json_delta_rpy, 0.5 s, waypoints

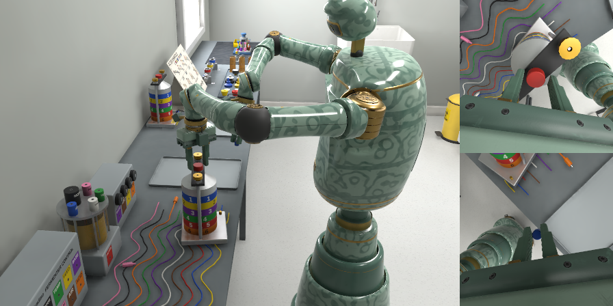R 428 -76 218, 18 31 -94, 86 -51 0, 16. L 515 179 251, -1 2 -100, -76 -65 -1, 42. Base. Camera 245 1411 920, 12 -88 -45, -99 -13 -1

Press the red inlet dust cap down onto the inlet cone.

{"right": {"position": {"x": 0.0, "y": 0.0, "z": -0.1}, "grip": 0.00}, "left": {"position": {"x": -1.0, "y": 0.9, "z": 13.4}}, "base": {"forward": 0.0, "left": 0.1, "turn_left": 0.0}}
